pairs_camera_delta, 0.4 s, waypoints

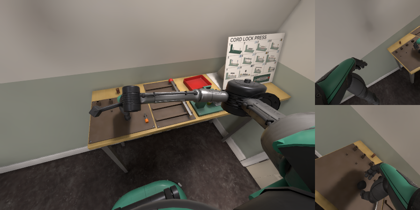R -142 37 523, -5 63 77, -44 -71 55, 41, tips 15 19 124, 23 75 125, 6 74 126, -10 40 66, -22 39 60. L -425 -7 120, -4 64 77, 31 74 -60, 96, tips 15 12 123, 21 -106 124, 4 -106 125, -13 -107 122, -28 -104 102. Base. Head -18 42. Camera 478, 5 -64 -77

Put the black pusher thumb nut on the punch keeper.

R: position x=-3 y=+17 z=+21 rotation rx=+0.0 ry=+0.3 rz=-0.3 grip=+1 thumb thumb_x=+0 thumb_y=+0 thumb_z=+0 index index_x=+0 index_y=+0 index_z=+0 ring ring_x=+0 ring_y=+0 ring_z=+0 little little_x=+0 little_y=+0 little_z=+0 | L: position x=+0 y=+0 z=+0 | base forward=+0 left=+0 turn_left=+0.0
